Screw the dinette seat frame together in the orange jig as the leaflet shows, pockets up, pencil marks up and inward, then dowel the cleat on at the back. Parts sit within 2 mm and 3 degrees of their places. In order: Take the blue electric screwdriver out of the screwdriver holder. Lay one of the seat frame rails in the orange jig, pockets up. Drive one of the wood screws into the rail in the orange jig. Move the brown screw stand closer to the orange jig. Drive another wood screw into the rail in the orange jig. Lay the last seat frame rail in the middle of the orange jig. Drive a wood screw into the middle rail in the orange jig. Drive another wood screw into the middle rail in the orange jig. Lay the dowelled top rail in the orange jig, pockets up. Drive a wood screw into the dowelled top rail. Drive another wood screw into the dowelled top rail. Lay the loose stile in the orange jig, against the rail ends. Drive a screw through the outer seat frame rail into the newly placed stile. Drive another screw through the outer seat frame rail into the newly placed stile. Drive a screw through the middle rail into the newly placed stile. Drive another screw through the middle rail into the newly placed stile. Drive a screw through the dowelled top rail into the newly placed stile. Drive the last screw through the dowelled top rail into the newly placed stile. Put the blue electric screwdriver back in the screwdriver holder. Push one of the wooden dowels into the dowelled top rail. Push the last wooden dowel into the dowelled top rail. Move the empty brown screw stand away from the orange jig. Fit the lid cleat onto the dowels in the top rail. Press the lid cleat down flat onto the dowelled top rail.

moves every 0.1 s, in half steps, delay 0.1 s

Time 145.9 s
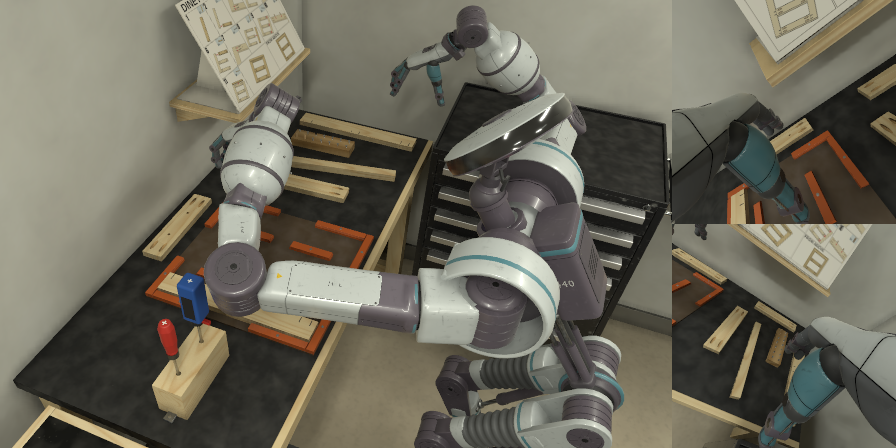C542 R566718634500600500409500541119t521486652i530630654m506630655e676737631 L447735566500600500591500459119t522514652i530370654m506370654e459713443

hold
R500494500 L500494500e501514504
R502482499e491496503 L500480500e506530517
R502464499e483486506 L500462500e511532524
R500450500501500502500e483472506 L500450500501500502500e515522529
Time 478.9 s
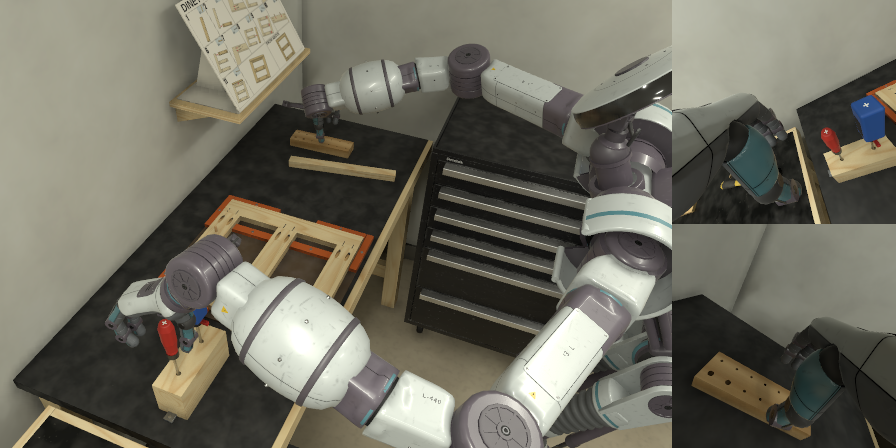C542 R501769669506598521527479594073t521511653i530604655m505604655e602690628 L431709406499600501597501476070t521488653i530397655m506397654e554684345

R511482483496468499500
R505492485496458499500
R505500483495450498500e564480536
R505502483496446499500e566482536
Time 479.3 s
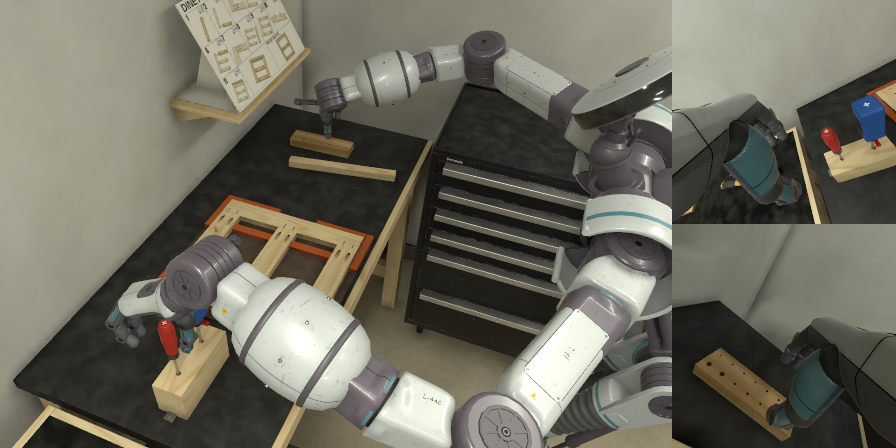C542 R503766665502598520500480598073t521511653i530604655m505604655e614686636 L431709406499600501597501476070t521488653i530397655m506397654e554684345

R505500483496446499500e570486534
R507502483496446499500e569494532
R505502483496444499500e570494530
R503500484496444499500e572496527
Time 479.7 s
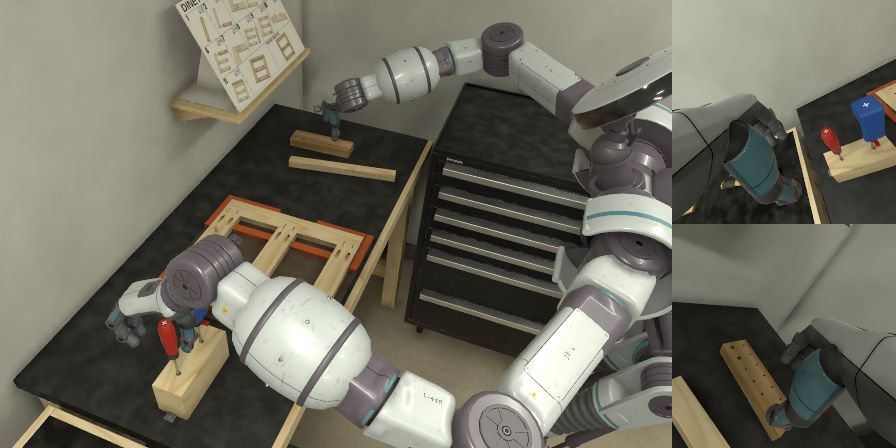C542 R504766662497598518467482593073t521511653i530604655m505604655e627683642 L431709405499600501597501476070t521488653i530397655m506397654e554684345

R503500484494444500500e564500524
R503502486494448500500e558498519
R502500493496466501500e538498512
hold
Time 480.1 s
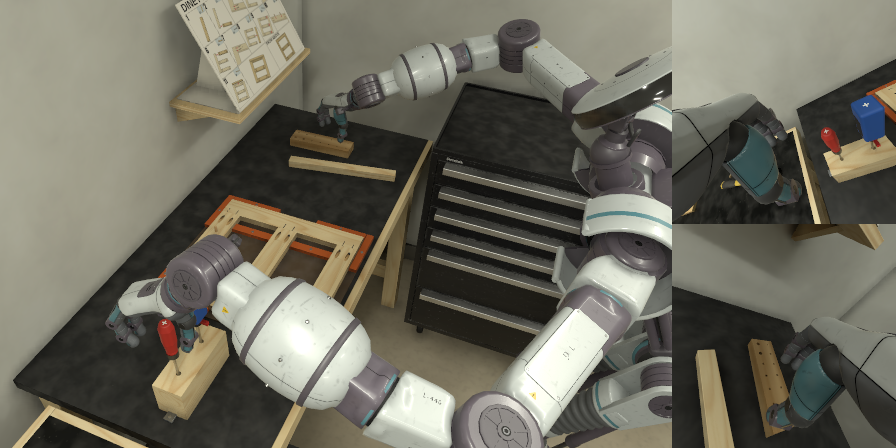C542 R504766659492599513435485574073t521511653i530604655m505604655e638683646 L431709406499600501597501476070t521488653i530397655m506397654e554684345

R497500499
hold
R500500500500496500500
R502500495499478498500
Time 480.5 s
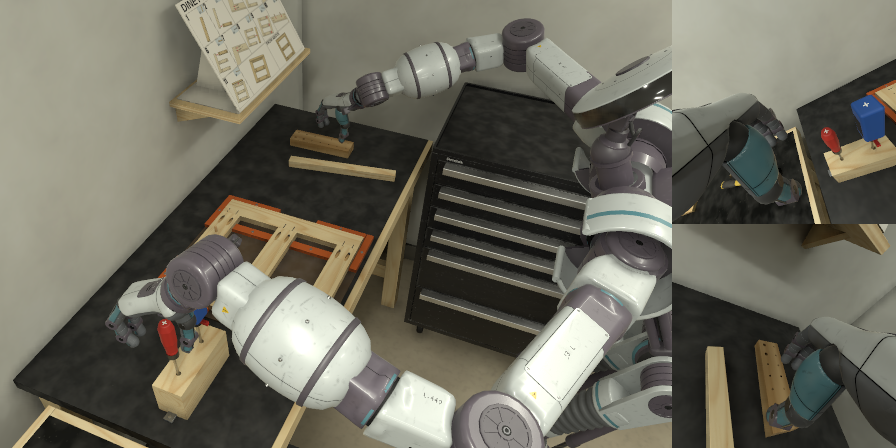C542 R504766658491599512433485572073t521511653i530604655m505604655e639683646 L431709406499600501597501476070t521488653i530397655m506397654e554684345

R504500488497458499500
R505500485497448497500
R505500483497446497500e528492507
R503500484497444497500e523488504
